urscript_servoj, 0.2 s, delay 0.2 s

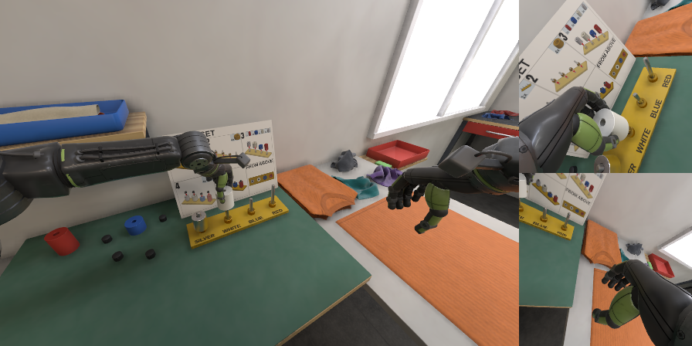R joints 89 76 -49 127 -93 96 -136, 379 -299 231, -1 0 -100, 100 9 -1, 49, tips 14 15 124, 21 79 125, 4 79 125, -13 80 122, -28 81 110. L joints 111 34 -105 97 75 -64 60, 565 109 140, 1 0 -100, -99 14 -1, 45, tips 15 -16 124, 21 -76 125, 4 -77 126, -12 -69 122, -28 -88 110. Torso joints 351. Base. Head 0 32. Camera 111 0 494, 85 0 -52, 0 -100 0
servoj([1.5473, 1.3324, -0.8633, 2.2210, -1.6145, 1.6685, -2.3748]) # right
rq_move(124) # right
set_thumb([0.014, 0.015, 0.124]) # right
set_index([0.021, 0.079, 0.125]) # right
set_middle([0.004, 0.079, 0.125]) # right
set_ring([-0.013, 0.080, 0.122]) # right
set_little([-0.028, 0.081, 0.110]) # right
servoj([1.9320, 0.5993, -1.8272, 1.6897, 1.3004, -1.1150, 1.0549]) # left
rq_move(135) # left
set_thumb([0.015, -0.016, 0.124]) # left
set_index([0.021, -0.076, 0.125]) # left
set_middle([0.004, -0.077, 0.126]) # left
set_ring([-0.012, -0.069, 0.122]) # left
set_little([-0.028, -0.088, 0.110]) # left
set_torso([0.351])
set_base([0.000, 0.000, 0.0000])
set_head([0.0026, 0.5501])

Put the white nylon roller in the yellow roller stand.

servoj([1.5449, 1.3338, -0.8644, 2.2230, -1.6161, 1.6658, -2.3741]) # right
rq_move(123) # right
set_thumb([0.015, 0.014, 0.124]) # right
servoj([1.8787, 0.6028, -1.8533, 1.7086, 1.2296, -1.0765, 1.1011]) # left
rq_move(174) # left
set_thumb([0.016, -0.044, 0.117]) # left
set_index([0.021, -0.059, 0.122]) # left
set_middle([0.005, -0.065, 0.122]) # left
set_ring([-0.012, -0.067, 0.122]) # left
set_little([-0.028, -0.089, 0.110]) # left
set_torso([0.352])
set_head([0.0055, 0.5508])
